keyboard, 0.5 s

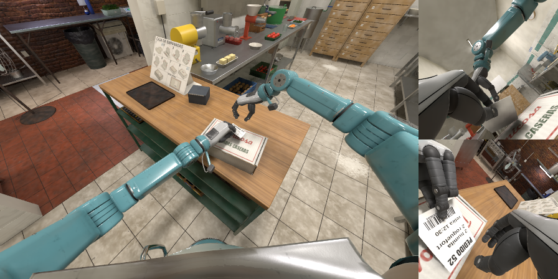R 148 419 492, -2 100 2, -87 -2 50, 28, tips 15 26 124, 21 68 125, 4 69 125. L 98 422 401, 63 56 53, -43 83 -36, 0, tips 16 -43 123, 16 -53 125, 6 -45 63. Base. Camera 558, 0 76 65, 100 0 0

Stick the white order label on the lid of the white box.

R> a12 f15 s21 x1 L> a8 f34 s15
